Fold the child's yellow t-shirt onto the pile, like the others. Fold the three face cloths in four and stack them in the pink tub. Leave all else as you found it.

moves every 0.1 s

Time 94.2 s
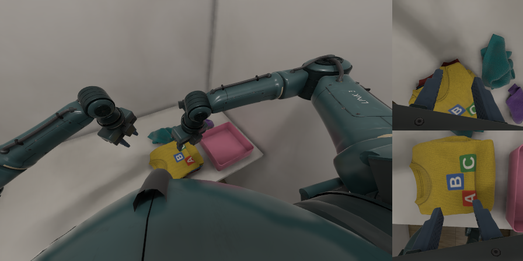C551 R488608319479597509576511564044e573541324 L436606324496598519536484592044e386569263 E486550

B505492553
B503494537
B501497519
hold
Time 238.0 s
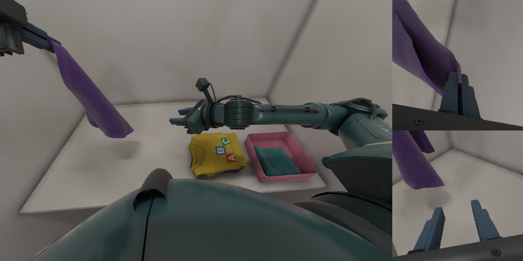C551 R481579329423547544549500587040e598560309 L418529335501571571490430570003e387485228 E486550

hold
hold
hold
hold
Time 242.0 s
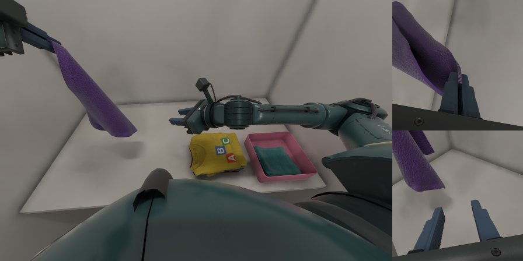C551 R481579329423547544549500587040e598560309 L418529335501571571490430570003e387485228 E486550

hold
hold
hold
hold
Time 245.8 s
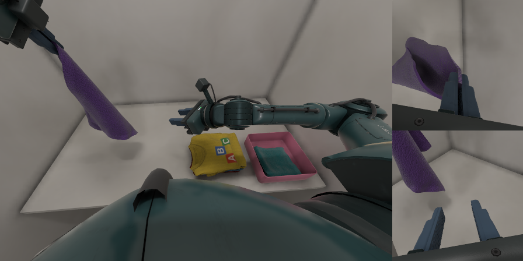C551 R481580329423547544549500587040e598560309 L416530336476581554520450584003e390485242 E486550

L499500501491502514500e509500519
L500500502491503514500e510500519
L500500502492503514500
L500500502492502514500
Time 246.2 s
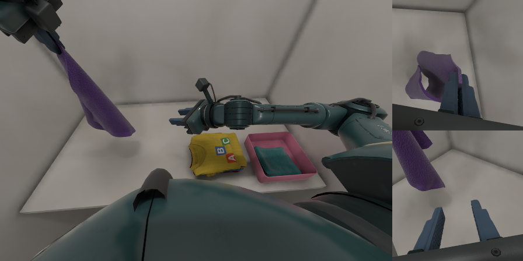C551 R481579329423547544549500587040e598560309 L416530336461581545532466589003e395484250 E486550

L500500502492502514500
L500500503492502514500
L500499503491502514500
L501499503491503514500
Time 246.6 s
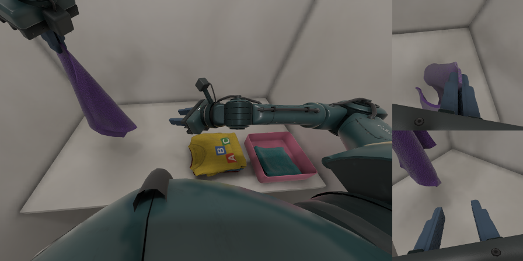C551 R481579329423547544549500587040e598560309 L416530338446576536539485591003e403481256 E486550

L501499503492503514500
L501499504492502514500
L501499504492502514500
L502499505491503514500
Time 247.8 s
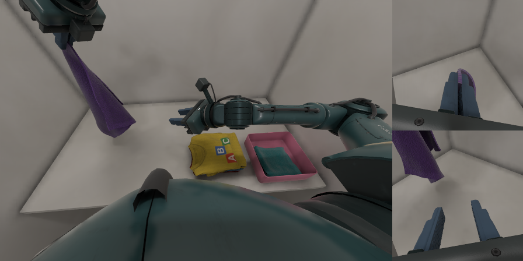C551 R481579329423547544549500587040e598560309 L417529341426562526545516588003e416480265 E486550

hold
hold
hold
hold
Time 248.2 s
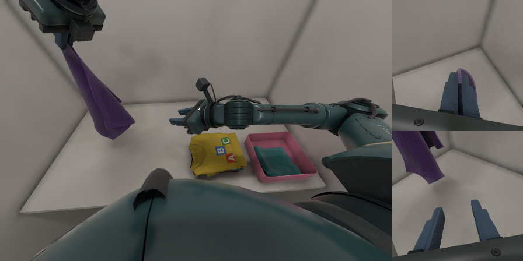C551 R481579329423547544549500587040e598560309 L417529341426562526545516588003e416480265 E486550

hold
hold
hold
hold
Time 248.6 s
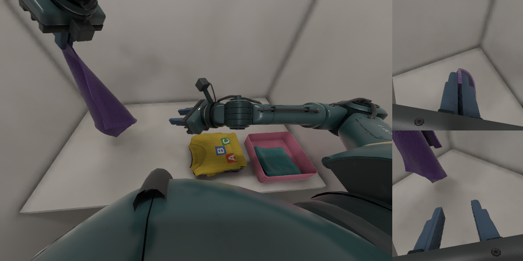C551 R481579329423547544549500587040e598560309 L417529341426562526545516588003e416480265 E486550

hold
hold
hold
hold
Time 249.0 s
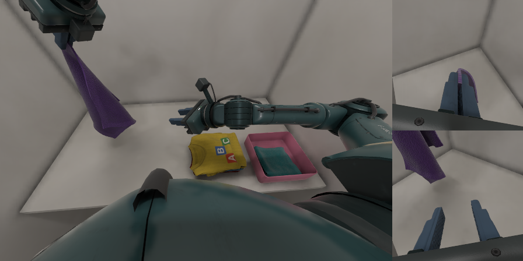C551 R481579329423547544549500587040e598560309 L417529341426562526545516588003e416480265 E486550

hold
hold
hold
hold
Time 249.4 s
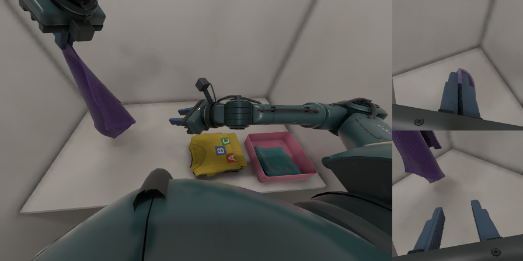C551 R481579329423547544549500587040e598560309 L417529341426562526545516588003e416480265 E486550

hold
hold
hold
hold
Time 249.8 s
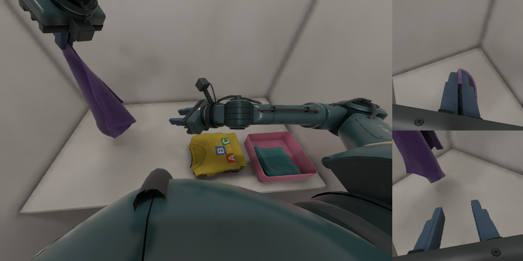C551 R481579329423547544549500587040e598560309 L417529341426562526545516588003e416480265 E486550

hold
hold
hold
hold
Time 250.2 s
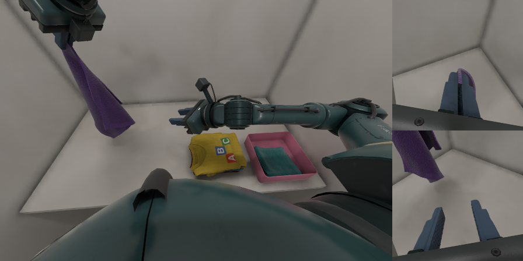C551 R481579329423547544549500587040e598560309 L417529341426562526545516588003e416480265 E486550

hold
hold
hold
hold
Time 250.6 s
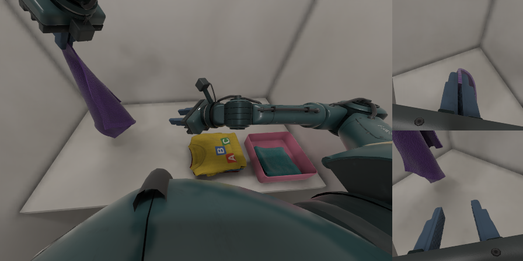C551 R481579329423547544549500587040e598560309 L417529341426562526545516588003e416480265 E486550

hold
hold
hold
hold
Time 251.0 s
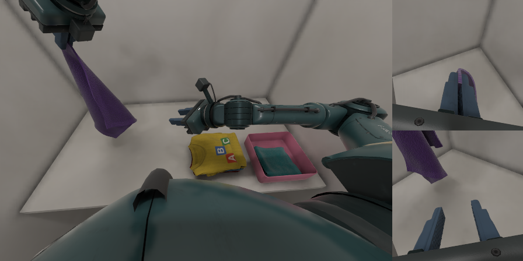C551 R481579329423547544549500587040e598560309 L417529341426562526545516588003e416480265 E486550

hold
hold
hold
hold
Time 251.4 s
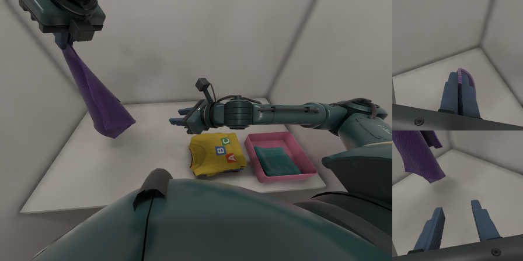C551 R481579329423547544549500587040e598560309 L417529341426562526545516588003e416480265 E486550

hold
hold
hold
hold
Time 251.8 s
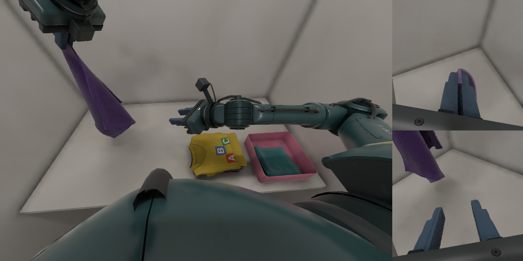C551 R481579329423547544549500587040e598560309 L417529341426562526545516588003e416480265 E486550

hold
hold
hold
hold
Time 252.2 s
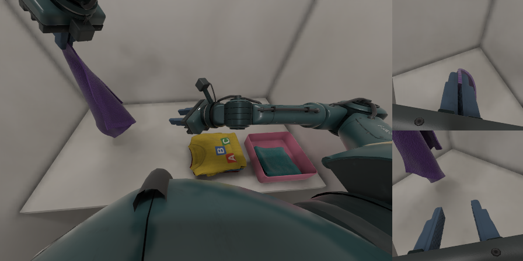C551 R481579329423547544549500587040e598560309 L417529341426562526545516588003e416480265 E486550

hold
hold
hold
hold
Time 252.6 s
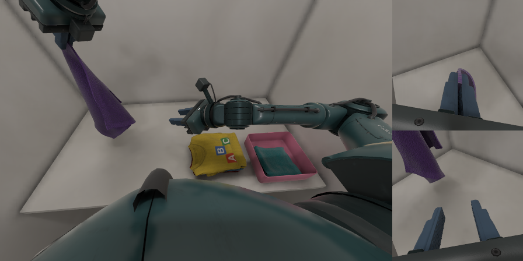C551 R481579329423547544549500587040e598560309 L417529341426562526545516588003e416480265 E486550

hold
hold
hold
hold
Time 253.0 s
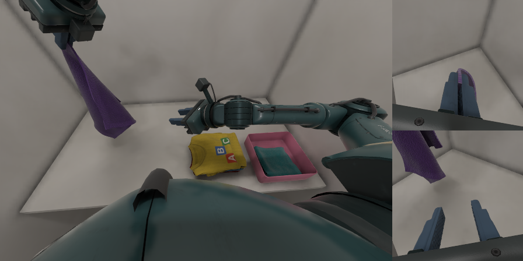C551 R481579329423547544549500587040e598560309 L417529341426562526545516588003e416480265 E486550

hold
hold
hold
hold
R495500493502504501500 L502499500499497500500
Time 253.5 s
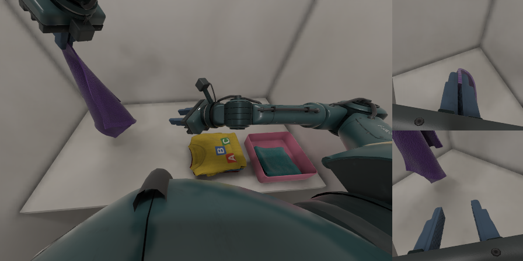C551 R481579329423547544549500587040e598560309 L417529341426562526545516588003e416480265 E486550

R491500486503508502500 L505497500499494500500
R489499483504510503500 L507497501500493501500
R489499485505510503500 L507497501500493501500
R489499485505510503500e470523506 L507497500500493500500
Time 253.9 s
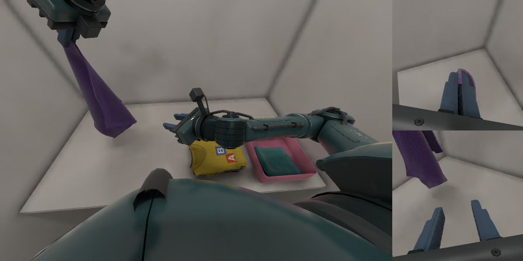C551 R477579323428541556560497580040e588570311 L420528341423561519536517592003e421481268 E486550

R489499486504510503500 L507497500500493500500
R488499488504510503500 L506497500500493500500
R487500489504510504500 L507497501500493500500
R488500491504510503500 L507498501500493500500
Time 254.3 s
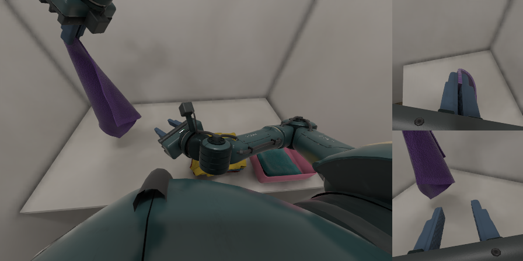C551 R472579318435534568572496570040e573580312 L423527341422562511527516595003e426482272 E486550

R488500492504510503500 L507497501500492500500
R487499494505510503500 L506497500500492500500
R486499497505509503500 L507497500500493500500
R486499498504509503500 L507497501500493501500
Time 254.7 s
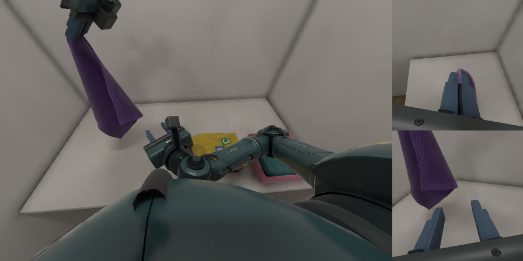C551 R467578315445526579581495558040e558587309 L426526341421562503516516597003e431484275 E486550

R486500499503509503500 L507497501500493500500
R485500499503508502500e472504496 L507497500500493500500
R485500500504508502500 L507497500500493500500
R485500500504508503500 L507497501500493500500
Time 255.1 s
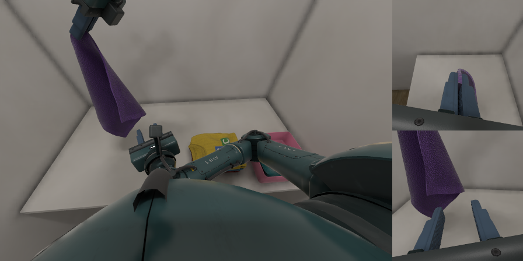C551 R460578315454520587588496547040e546589307 L429525342421562495507517598003e436486278 E486550

R484502500503508503500e476509487 L507497501500492500500
R484502500503508502500e477514481 L507498500500492501500e518505505
R484502500504508502500e478515478 L507498500500493501500e520503502
R484502500504507503500e479514477 L505497500501496500500e513502501
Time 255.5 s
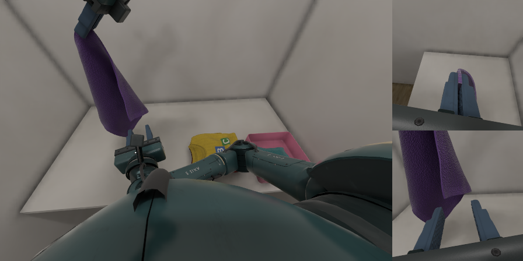C551 R454579315465514593593497536040e535594299 L432524342422561486496517599003e443489281 E486550

R483502500504507503500e478513476
R482502500503508502500e478510475
R484502500503507502500e479507477
R491501500502504502500e488504486
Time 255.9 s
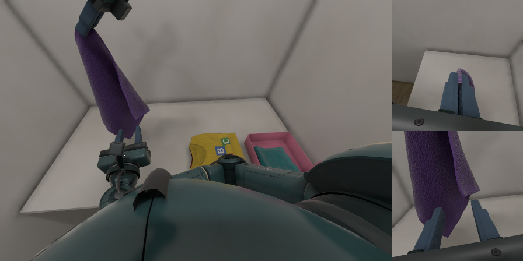C551 R446580315475508597597500525040e526599289 L432523342423562486495516599003e444489281 E486550

R497501500
R500500500500500500500
hold
R500500500
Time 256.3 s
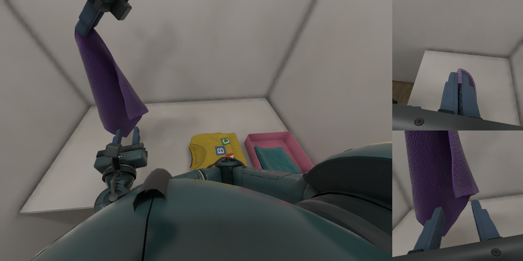C551 R446580315476507597597500524040e525599288 L432523342423562486495516599003e444489281 E486550

hold
hold
hold
hold
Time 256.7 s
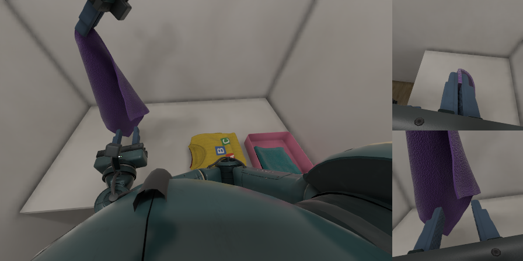C551 R446580315476507597597500524040e525599288 L432523342423562486495516599003e444489281 E486550

hold
hold
hold
hold
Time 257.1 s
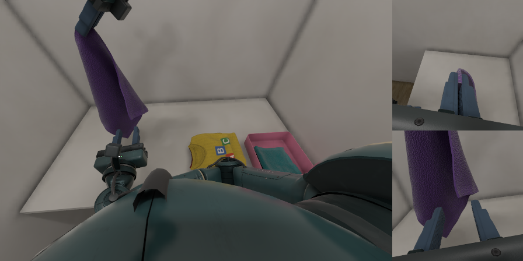C551 R446580315476507597597500524040e525599288 L432523342423562486495516599003e444489281 E486550

hold
hold
hold
hold
